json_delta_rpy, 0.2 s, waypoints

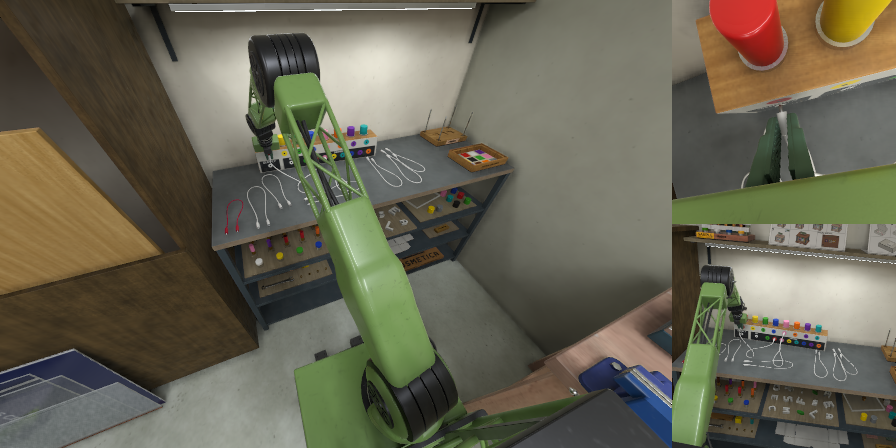R 1090 152 91, 45 -2 -89, -4 -100 0, 10. Base. Camera 17 169 648, 67 -23 -71, -32 -95 0

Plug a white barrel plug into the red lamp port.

{"arm": {"position": {"x": 6.7, "y": -0.2, "z": 0.8}, "grip": 0.00}, "base": {"forward": 0.1, "left": 0.0, "turn_left": 0.0}}
